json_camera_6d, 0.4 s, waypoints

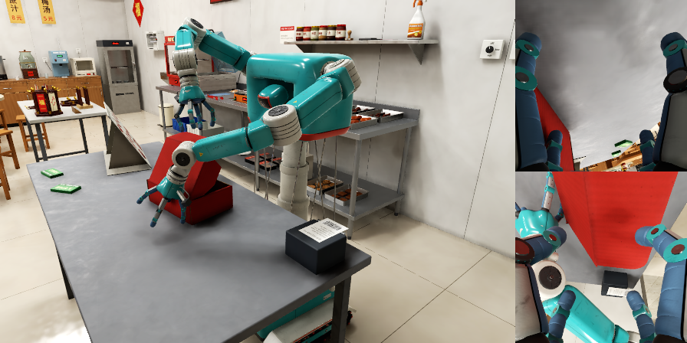R -199 -150 1126, 16 98 8, 99 -16 -6, 85, tips 0 -49 123, 49 0 123, 0 49 123, -49 0 123. L -301 123 1077, -45 80 40, -8 41 -91, 126, tips 0 73 123, 73 0 123, 0 -73 123, -73 0 123. Base. Camera 547, -1 -94 -35
{"right": {"position": [-0.199, -0.150, 1.126], "rotation": [0.049, -0.088, 0.995, 0.985, -0.160, -0.063], "gripper": 0.085, "thumb": [0.000, -0.049, 0.123], "index": [0.049, 0.000, 0.123], "middle": [0.000, 0.049, 0.123], "ring": [-0.049, 0.000, 0.123]}, "left": {"position": [-0.301, 0.123, 1.077], "rotation": [0.892, 0.437, 0.119, -0.078, 0.408, -0.910], "gripper": 0.126, "thumb": [0.000, 0.073, 0.123], "index": [0.073, 0.000, 0.123], "middle": [0.000, -0.073, 0.123], "ring": [-0.073, 0.000, 0.123]}, "base": [0.000, 0.000, 0.000]}

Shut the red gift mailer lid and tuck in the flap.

{"right": {"position": [-0.201, -0.147, 1.128], "rotation": [0.050, -0.106, 0.993, 0.981, -0.180, -0.069], "gripper": 0.085, "thumb": [0.000, -0.049, 0.123], "index": [0.049, 0.000, 0.123], "middle": [0.000, 0.050, 0.123], "ring": [-0.050, 0.000, 0.123]}, "left": {"position": [-0.302, 0.123, 1.078], "rotation": [0.894, 0.433, 0.119, -0.074, 0.405, -0.912], "gripper": 0.126, "thumb": [0.000, 0.072, 0.123], "index": [0.072, 0.000, 0.123], "middle": [0.000, -0.073, 0.123], "ring": [-0.073, 0.000, 0.123]}, "base": [-0.001, 0.000, 0.000]}
